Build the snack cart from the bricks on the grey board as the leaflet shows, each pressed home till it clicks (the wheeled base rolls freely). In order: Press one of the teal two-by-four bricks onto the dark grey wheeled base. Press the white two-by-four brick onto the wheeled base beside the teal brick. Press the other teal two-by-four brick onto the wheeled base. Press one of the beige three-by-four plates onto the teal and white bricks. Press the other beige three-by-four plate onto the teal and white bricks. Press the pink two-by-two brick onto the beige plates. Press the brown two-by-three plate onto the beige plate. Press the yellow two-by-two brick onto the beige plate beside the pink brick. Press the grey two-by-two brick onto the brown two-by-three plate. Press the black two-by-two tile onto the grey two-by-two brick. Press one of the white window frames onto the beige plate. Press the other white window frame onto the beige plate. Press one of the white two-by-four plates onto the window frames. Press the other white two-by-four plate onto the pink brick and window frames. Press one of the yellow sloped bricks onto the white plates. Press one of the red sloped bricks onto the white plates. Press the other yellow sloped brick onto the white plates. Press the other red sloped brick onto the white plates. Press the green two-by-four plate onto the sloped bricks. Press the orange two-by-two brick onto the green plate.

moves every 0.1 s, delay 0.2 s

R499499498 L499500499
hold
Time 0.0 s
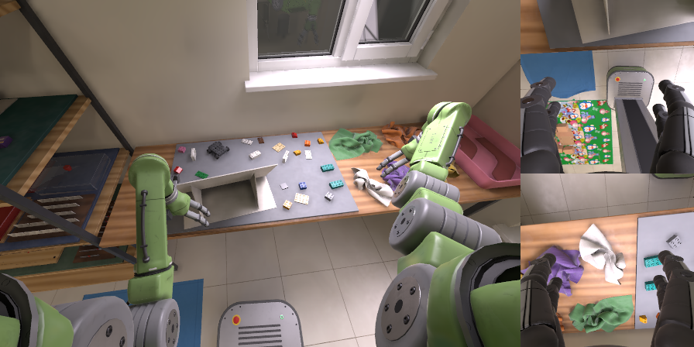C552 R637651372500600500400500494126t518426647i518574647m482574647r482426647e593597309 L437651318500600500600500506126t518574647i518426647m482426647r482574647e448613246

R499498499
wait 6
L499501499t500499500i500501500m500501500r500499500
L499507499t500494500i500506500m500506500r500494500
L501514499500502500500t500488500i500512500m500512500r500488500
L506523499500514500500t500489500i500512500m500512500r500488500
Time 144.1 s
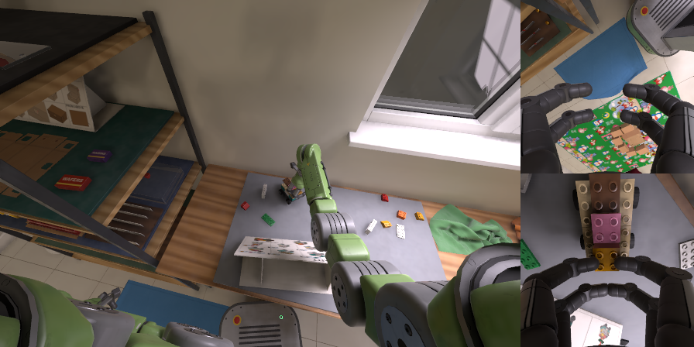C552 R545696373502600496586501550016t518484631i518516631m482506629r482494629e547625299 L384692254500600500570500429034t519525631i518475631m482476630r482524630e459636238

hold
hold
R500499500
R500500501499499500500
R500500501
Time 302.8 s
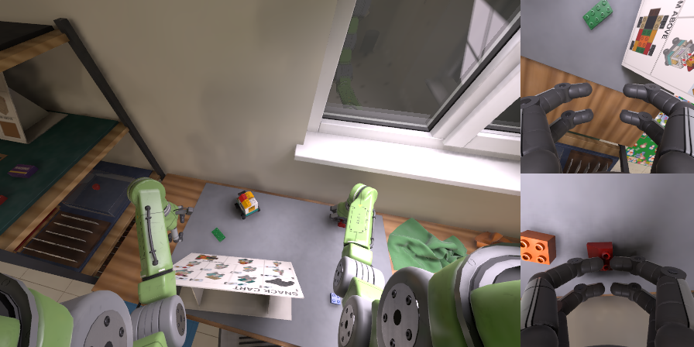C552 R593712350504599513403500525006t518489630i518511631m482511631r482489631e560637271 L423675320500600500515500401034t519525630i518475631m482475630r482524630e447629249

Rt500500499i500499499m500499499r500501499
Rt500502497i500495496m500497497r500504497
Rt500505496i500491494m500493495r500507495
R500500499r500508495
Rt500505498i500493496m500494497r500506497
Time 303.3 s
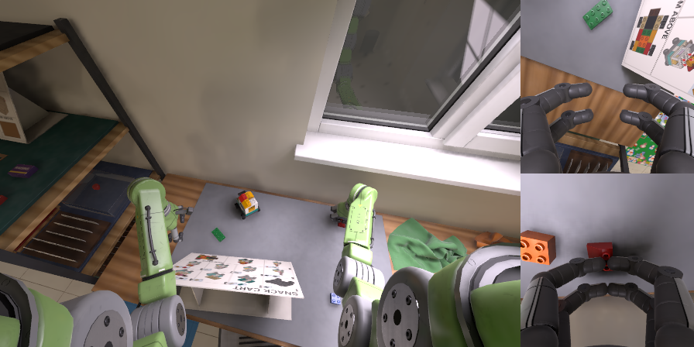C552 R593712350504599513403500525002t518491630i518508630m482507630r482494630e560637271 L423675320500600500515500401034t519525630i518475631m482475630r482524630e447629249

Ri500492496
Rt500503499i500495498m500497499r500503499
Rr500503498
Rt500504498i500494497m500496498r500504498
Rt500504497i500493496m500495497r500505497
R500498499t500505497i500492495m500494496r500506496
R500495499i500491495m500493496r500507496
R500489500i500492495m500494497r500506496
R500485500t500503498i500495497m500497498r500503498
R499484499m500498499r500502499
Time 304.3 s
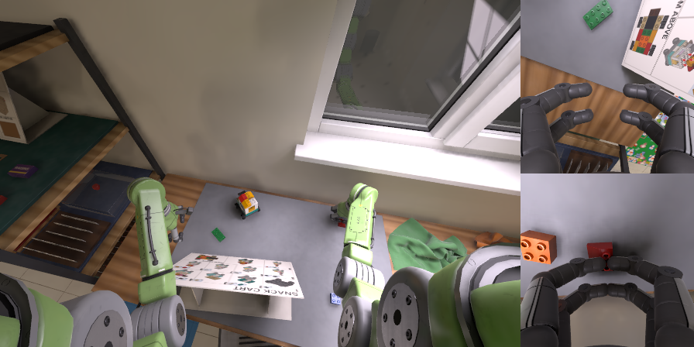C552 R593711349504599513403500525001t518491630i518508631m482506629r482494629e560637271 L423675320500600500515500401034t519525630i518475631m482475630r482524630e447629248

R499488499
R500493499
hold
hold
hold
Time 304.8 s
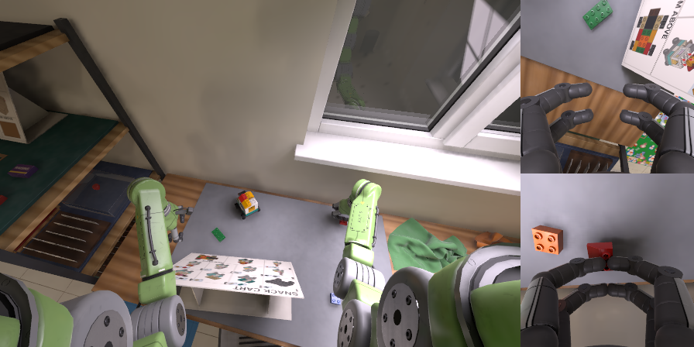C552 R593705349504599513403500525001t518491630i518508631m482506629r482494630e559637271 L423675320500600500515500401034t519525630i518475631m482475630r482524630e447629249

R494495500
R486488501
R473477503500498500500
R461468504500495500500
R452462505500491500500m500497498r500503498
R447461506500487501500t500504498i500494497m500496498r500504498e488490500
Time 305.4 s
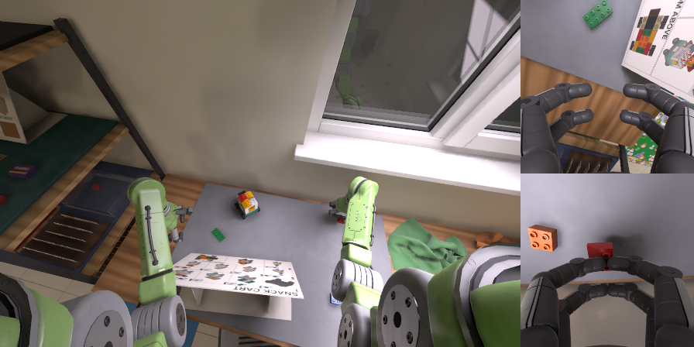C552 R587700350504599513403500524001t518491630i518508631m482506629r482494630e557636269 L423675320500600500515500401034t519525630i518475631m482475630r482524630e447629248

R442465507500484501500t500504497i500493496m500495497r500505497e488488503 Le500499500
R439471507500483501500t500505497i500492495m500494497r500506496
R436481507499481501500t500506496i500491494m500493496r500507496
R435486508499481501500i500490494m500492496r500508496
R433493508500481501500
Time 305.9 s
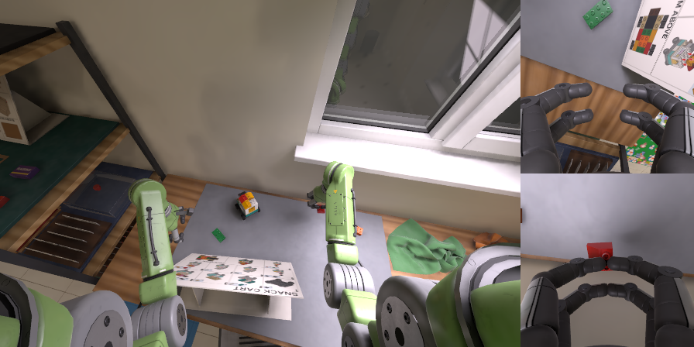C552 R559684354501599514400500501001t518491630i518508631m482506629r482494629e551634269 L423676320500600500515500401034t519525630i518475631m482475630r482524630e447631249

R433497508500481501500r500508495
R433499508500481501500
R433499508500482501500
R433499508500485501500
R435499508501487501500
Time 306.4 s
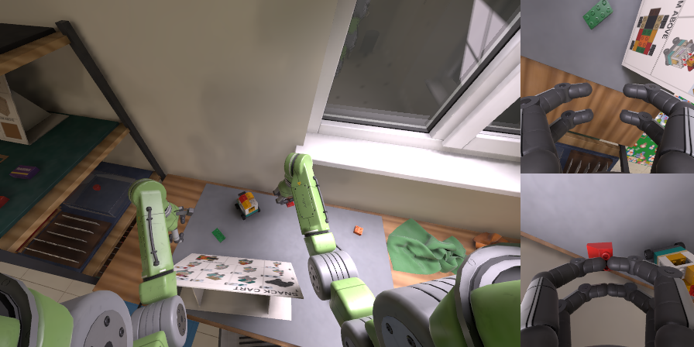C552 R524680358496599513405500467001t518491630i518508631m482506629r482494629e542631275 L423676320500600500515500401034t519525630i518475631m482475630r482524630e447630248

R442500507501492501500
R452500505
R467499503500499502500
R481499502
R492499501i500491495m500494496r500506496
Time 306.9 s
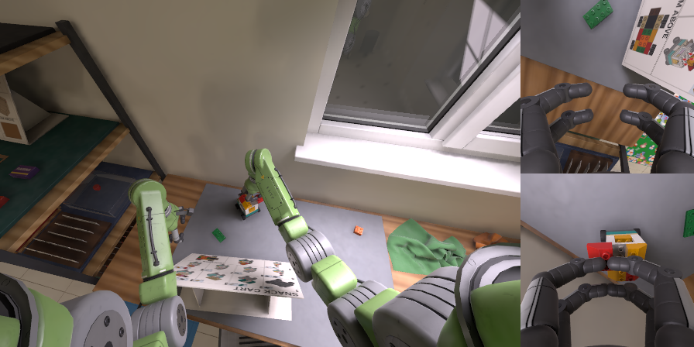C552 R492681361494599512413500451001t518491630i518508631m482506629r482494629e530627285 L423676320500600500515500401034t519525630i518475631m482475630r482524630e448630248

Rt500503498i500495497m500497498r500503498
Rm500498499r500502499
hold
hold
hold
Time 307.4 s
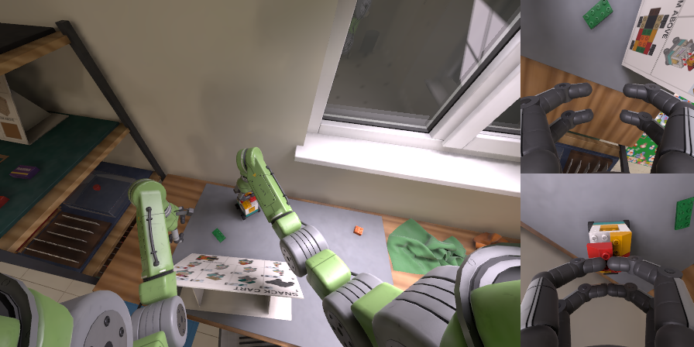C552 R486680362492599512413499450001t518491630i518508631m482506629r482494630e527625287 L423676320500600500515500401034t519525630i518475631m482475630r482524630e447630248

hold
R502499498
hold
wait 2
R503500499
R504501498
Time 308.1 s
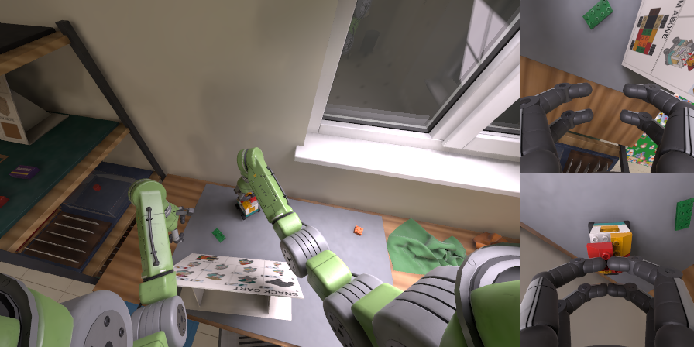C552 R487680362492599512413499450001t518491630i518508631m482506629r482494630e527626286 L423676320500600500515500401034t519525630i518475631m482475630r482524630e447630248

R504501498
R503501498
R502505499
R501509499
R501510499
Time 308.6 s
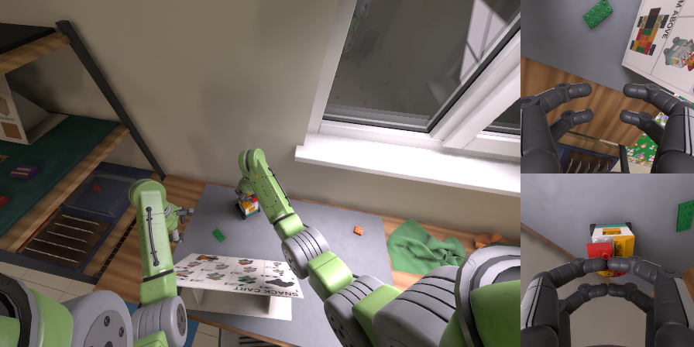C552 R488681362492599512413499450001t518491630i518508631m482506629r482494630e528626286 L423676320500600500515500401034t519525630i518475631m482475630r482524630e447630248

R501509499
hold
hold
hold
hold
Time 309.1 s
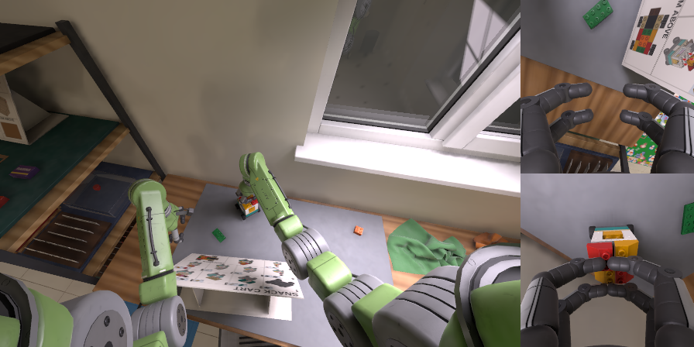C552 R488686362492599512413499450001t518491630i518508631m482506629r482494630e528627286 L423676320500600500515500401034t519525630i518475631m482475630r482524630e447630248

R499500499
R498501499499500499500
hold
R500500499
R500501499
R499501499
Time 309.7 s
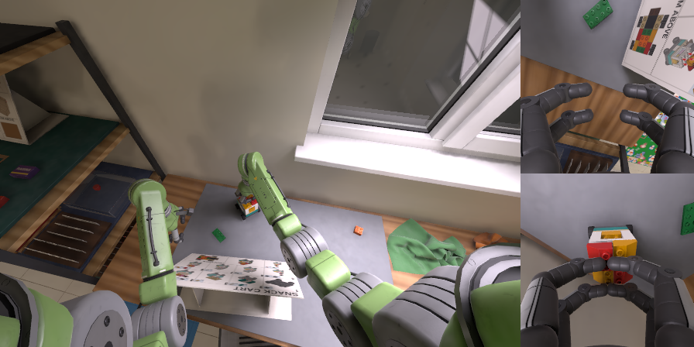C552 R488686362493599511413499450001t518491630i518508631m482506629r482494630e528627286 L423676320500600500515500401034t519525630i518475631m482475630r482524630e447630248

R500501499
R500501499
R501503499
R501503499
Rm500497498r500503498
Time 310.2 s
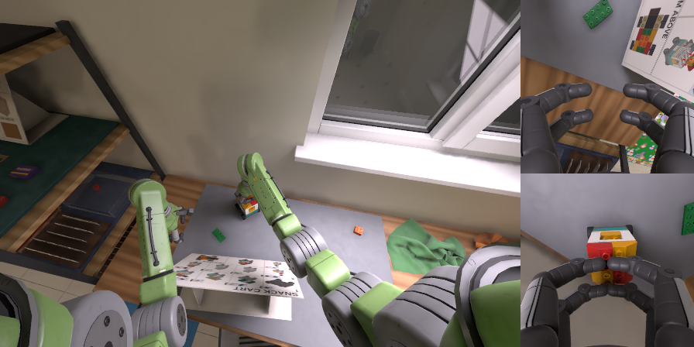C552 R487687362493599511413499450001t518491630i518508631m482506629r482494630e527627286 L423676320500600500515500401034t519525630i518475631m482475630r482524630e447630248

R501502498i500494497m500496498r500504497
Rt500504498i500493496m500495497r500505497
Rt500505497i500492495m500494496r500506496
Rt500506497i500491495m500493496r500507496
R501499499i500490495m500492496r500508496
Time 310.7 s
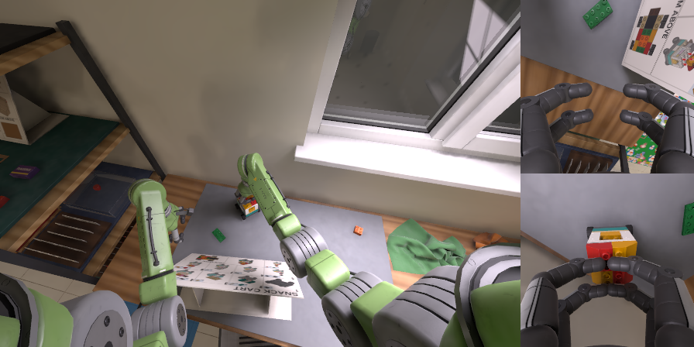C552 R487687362493599511413499450001t518491630i518508630m482506629r482494629e527627287 L423676320500600500515500401034t519525630i518475631m482475630r482524630e447630248

hold
Ri500490494r500508495
hold
Ri500491495m500493496r500507496
R501501499t500502499i500496498m500497499r500503499
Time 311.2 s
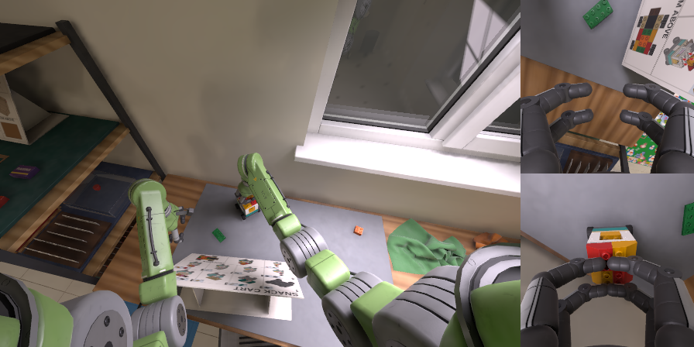C552 R487687362493599511413499450001t518491630i518508631m482506629r482494629e527627286 L423676320500600500515500401034t519525630i518475631m482475630r482524630e447630248

Rt500499500i500501500m500501500r500499500
R501502499
Rt500498500i500502500m500502500r500498500
Rt500497501i500503501m500502500r500498500
Rt500494501i500506501m500504500r500496500
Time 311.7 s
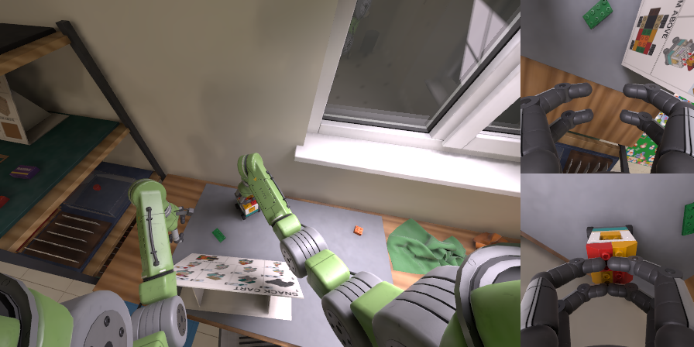C552 R487687362493599511413499450002t518491629i518508630m482507630r482493630e527627287 L423676320500600500515500401034t519525630i518475631m482475630r482524630e447630248

Rt500494501i500507501
Rt500494502
Rt500495502i500507502
Rt500498501
R501500498t500502500i500505503
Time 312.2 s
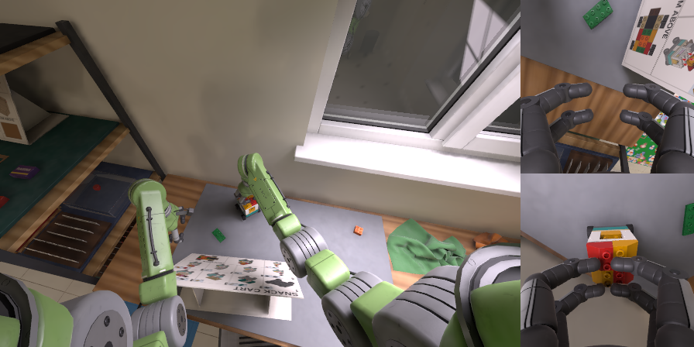C552 R487688362493599511413499450013t518484631i518513629m482511630r482489630e527627287 L423676320500600500515500401034t519525630i518475631m482475630r482524630e447630248

R500499498i500505503
R500496499
R500494499
R503494502i500501502m500501500r500499500
R506496505501500500500i500498499m500502500r500498500
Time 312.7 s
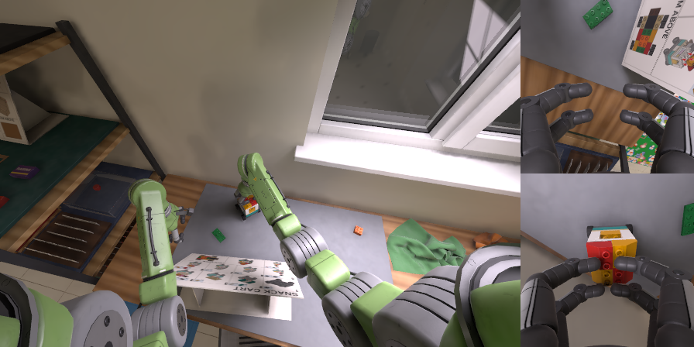C552 R487687362493599511413499450015t518485631i518517632m482511630r482489630e527627286 L423676320500600500515500401034t519525630i518475631m482475630r482524630e447630248

R507498507501499500500i500496499
R507499507501499500500m500502501
R505499505i500498499
Rr500499501
hold
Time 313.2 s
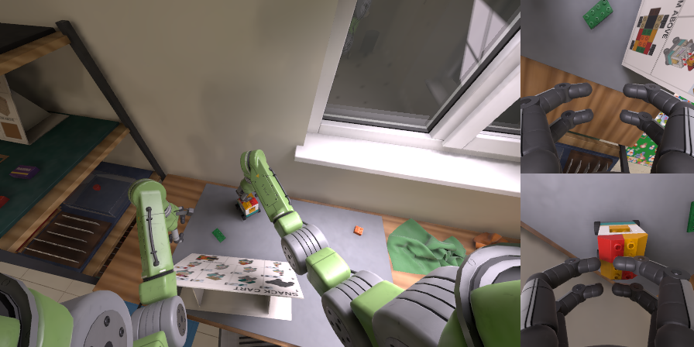C552 R490685365493599512414500449013t518486631i518514631m482513630r482487630e528626288 L423676320500600500515500401034t519525630i518475631m482475630r482524630e447630248

hold
R501499497
R502500496
R502502497
R501503498
R501505499
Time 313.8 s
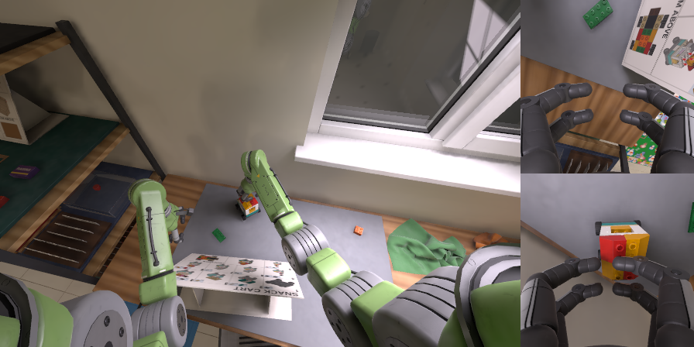C552 R490686364493599512414500449012t518486631i518514631m482514631r482486631e528626288 L423676320500600500515500401034t519525630i518475631m482475630r482524630e447630248

R501507498499500499500
R502510498498500499500
R502512498498500499500
R503513498i500502504
R503514497
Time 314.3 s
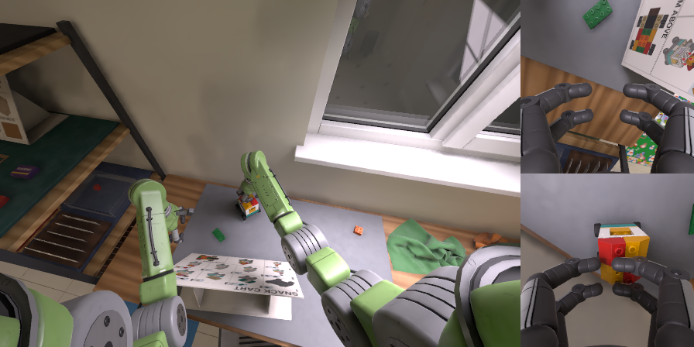C552 R490688365494599510414500450011t518486631i518513628m482514631r482486631e528626289 L423676320500600500515500401034t519525630i518475631m482475630r482524630e447631249

R504517496i500504507
R505520496i500505508
R506520496i500507510m500502502
R506519496i500508512m500503503
R506515497i500509513
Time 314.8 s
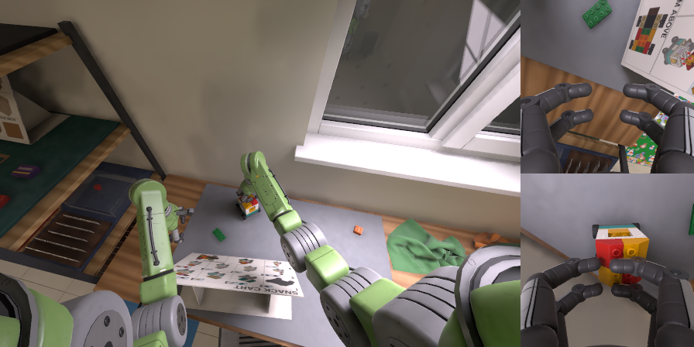C552 R489689366493599510414499450009t518486631i518510624m482512628r482486631e528626291 L423676321500600500515500401034t519525630i518475631m482475630r482524630e447631250

R505511498i500511514m500504504
R505507499i500512514
R504505499i500512513m500503502
R503502499502499500500i500512511m500501500
R502499498503500500500i500512510m500499499
